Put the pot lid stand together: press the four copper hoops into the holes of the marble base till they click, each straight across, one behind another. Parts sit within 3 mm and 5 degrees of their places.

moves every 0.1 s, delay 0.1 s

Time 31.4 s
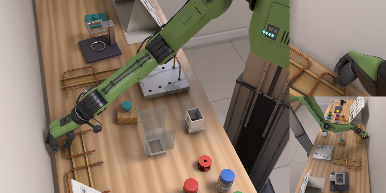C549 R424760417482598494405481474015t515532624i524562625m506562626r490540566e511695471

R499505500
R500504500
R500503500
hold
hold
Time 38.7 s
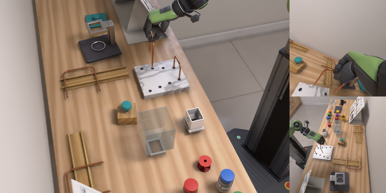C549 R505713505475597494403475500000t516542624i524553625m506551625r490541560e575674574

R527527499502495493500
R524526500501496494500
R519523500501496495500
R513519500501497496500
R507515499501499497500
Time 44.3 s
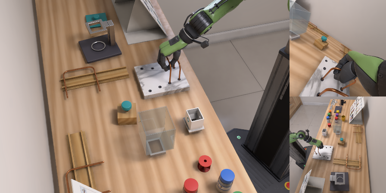C549 R519745500492600496402491481000t516542624i523553625m506551625r490543556e597692561

R502500502499501500500
R501494503
R500490504499501501500
R499486506499501502500
R499486508499500502500
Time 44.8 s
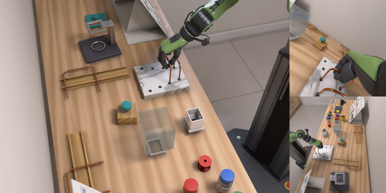C549 R519742501491600496402491482000t516542624i523553625m506551625r490542560e596690564

R499489507499500502500
R499491505
R500493502
R500494500
Rt499504499
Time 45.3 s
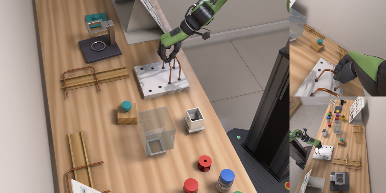C549 R519737504489599495402489483000t516540624i523553625m507552625r490542560e593684571

R501495500i500499500
R501496500
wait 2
Rt500503499i500499500m500498499
R501498500t500501500i500501500m500501500
Rt500499500i500502500m500502500
Rt500497500i500503500m500503500
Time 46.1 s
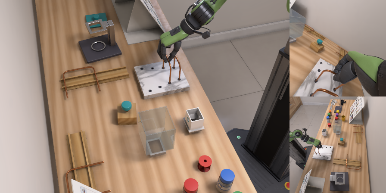C549 R519737504489599495402488483002t515538625i524554626m507554626r490542560e592683571

R501500500500500500500t500496500i500504500m500503500
Rt500494499i500506500m500507499r500500501
Rt500496499m500505499r500499503
Rm499503499r500499504
R500500500r500499504
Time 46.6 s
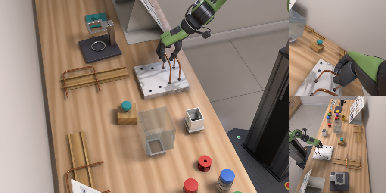C549 R519736504489599495402488483015t515532624i523561626m507562626r490541562e592683571

hold
hold
R500501500
R500502500
R500502500
R500502500
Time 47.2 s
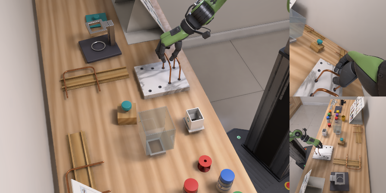C549 R519737504489599495402488483016t515531624i524562626m506562625r490540566e592683571

R500502499
hold
R500500500
R500495501
R501489501500500501500
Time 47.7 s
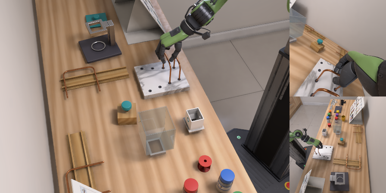C549 R519737504489599495402488483016t515531624i524562626m506562625r490540566e593684571

R500484503500501501500
R499481506500502501500
R495482511501504501500
R490485518501507501500
R484490525502510501500
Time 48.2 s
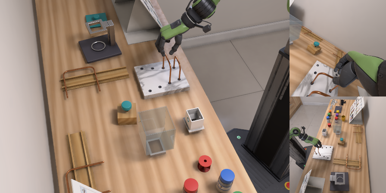C549 R518729507487599496402486486016t515531624i524562626m506562625r490540566e586675577

R478494531502512502500
R472496536502514503500
R469494537502515504500
R469492534502514505500
R472490530501512506500
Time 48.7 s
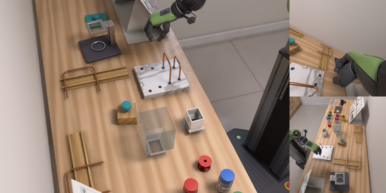C549 R505726524483598502402482508016t515531624i524562626m506562625r490540566e571657583

R477490523501510505500
R484492515501507504500
R491495508
R496497503500501501500
hold
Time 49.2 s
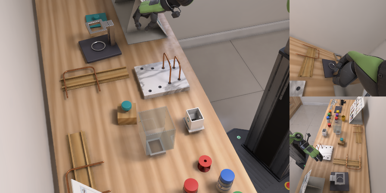C549 R494722535476597506406475523016t515531624i524562626m506562625r490540566e563647584

hold
hold
B500500501
B500500504
B500500505
B501500505
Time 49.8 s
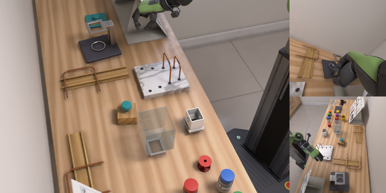C549 R494721534475597506406475522016t515531624i524562626m506562625r490540566e563646583

B504500510
B510500521
B517500533
R498501497 B523501545
B527501555
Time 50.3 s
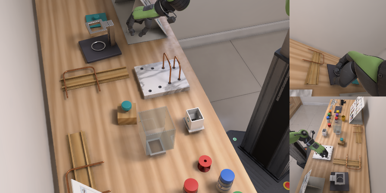C549 R487721521475597504405474516016t515531624i524562626m506562625r490540566e554646576

R499500497501500500500 B531502563
B535502570
R501500498 B538503575
B539503578
B540503580
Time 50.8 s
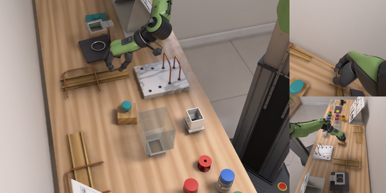C549 R470721469475597498404475491016t515531624i524562626m506562625r490540566e524648542

B540503578
B538503575
B536503570
B532502563
B528502554
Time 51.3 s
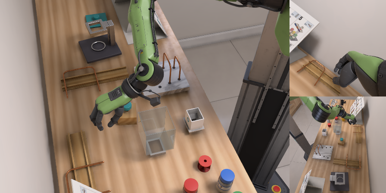C549 R467722407476597491410475465016t515531624i524562626m506562625r490540566e498649492

B523502546
R500498502 B518501535
B512501522
R500499503 B506501511
hold
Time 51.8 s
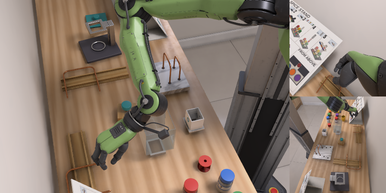C549 R471722378477597488416475453016t515531624i524562626m506562625r490540566e490648462

hold
hold
hold
R500500499
hold
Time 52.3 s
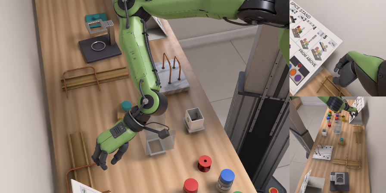C549 R471721378477597488416475453016t515531624i524562626m506562625r490540566e489647461

hold
R494501500500501501500 B500500500
R487503499500502501500
R477505498499503501500
R468507498499505502500
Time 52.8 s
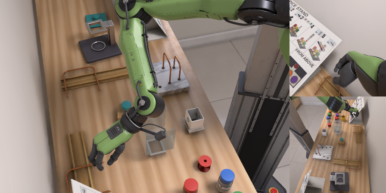C549 R467722378476596488415474454016t515531624i524562626m506562625r490540566e490649461

R460512499499507502500t500501500
R457515500499507502500
R456518502499507501500
R459521503499507500500
R465524504500507499500
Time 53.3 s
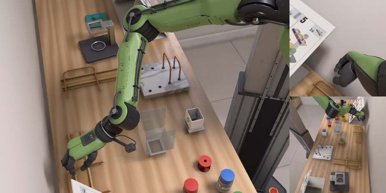C549 R446731379473596490411471465015t515532624i524562626m506562625r490540566e495662460

R470527505500506498500
R478527504500505498500
R485524503501504497500
R492518501501503498500
R496512500
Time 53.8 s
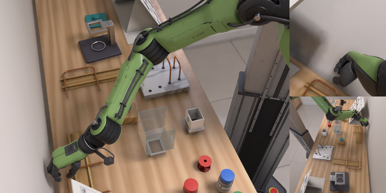C549 R434746381477597493407476474015t515532624i524562626m506562625r490540566e502676452

hold
R499501501500500500500
hold
R500499500
hold
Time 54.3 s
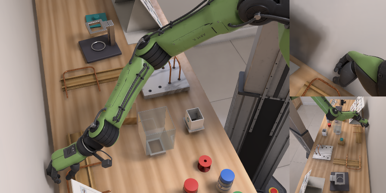C549 R434748381477597494406477474015t515532624i524562626m506562625r490540566e504679449

hold
hold
R500505501500500499500
R501512501500500498500
R502517500500500497500
R502518499
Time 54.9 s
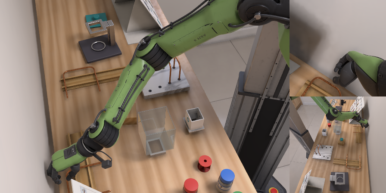C549 R434750381479597494406478474015t515532624i524562626m506562625r490540566e504680448

R501515500500500498500
R501511500
R500508500500500499500
R499506500
R498505500
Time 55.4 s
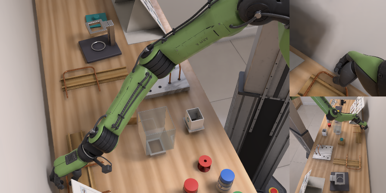C549 R434758381482598494405481474015t515532624i524562626m506562625r490540566e507683444

R497504499
R498504499500500500500
R500505500
R500504500500500499500
R500503500t500499500
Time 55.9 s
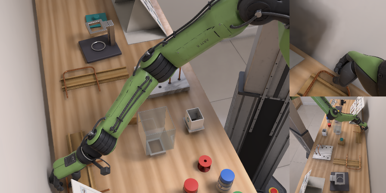C549 R434761381483598494405482474015t515532624i524562626m506562625r490540566e508684441

R500503500
R500502500
R500501500
Rt500501500
hold
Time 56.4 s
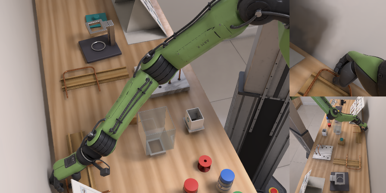C549 R433762381484598494405482474015t515532624i524562626m506562625r490540566e508685440

hold
Rt500504500i500494500m500495500
hold
Rt500504500i500493499m500495500
Rt500504500i500493499m500495500
Rt500504500m500495500
Rt500499500i500499500m500495500
